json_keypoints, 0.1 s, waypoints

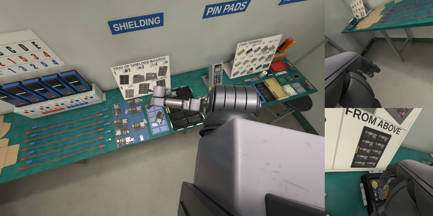R 282 -530 50, -2 11 -99, -24 -96 -10, 27, tips 15 17 109, 23 75 110, 5 44 74, -11 40 66, -27 37 59. L 299 359 194, 0 0 -100, -100 0 0, 96, tips 15 12 123, 26 -105 124, 5 -106 125, -16 -106 122, -40 -102 103. Base. Head -76 66. Camera 174 -58 900, 10 -40 -91, -97 -24 0
{"right": {"points": [284.0, -542.9, 169.6, 287.8, -507.2, 52.7, 276.3, -552.6, 47.9], "thumb": [15.4, 17.4, 108.7], "index": [23.5, 75.2, 109.5], "middle": [5.0, 43.7, 74.1], "ring": [-11.3, 40.0, 65.9], "little": [-27.0, 37.3, 59.0]}, "left": {"points": [299.0, 359.3, 314.0, 241.0, 359.4, 194.0, 357.0, 359.5, 194.0], "thumb": [15.0, 12.0, 123.1], "index": [25.9, -105.5, 124.4], "middle": [5.0, -106.2, 125.3], "ring": [-16.1, -106.3, 121.7], "little": [-39.7, -102.0, 103.2]}, "base": [0.0, 0.0, 0.000], "head": [-1.326, 1.148]}

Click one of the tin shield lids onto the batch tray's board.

{"right": {"points": [332.4, -509.3, 168.2, 339.3, -471.6, 52.0, 307.4, -505.7, 48.5], "thumb": [15.4, 17.2, 108.7], "index": [23.9, 74.7, 110.3], "middle": [5.0, 43.9, 73.7], "ring": [-11.5, 40.0, 66.0], "little": [-27.3, 37.3, 59.1]}, "left": {"points": [299.1, 359.7, 313.7, 241.1, 359.6, 193.7, 357.1, 359.7, 193.6]}, "base": [0.0, -0.2, 0.000], "head": [-1.312, 1.148]}
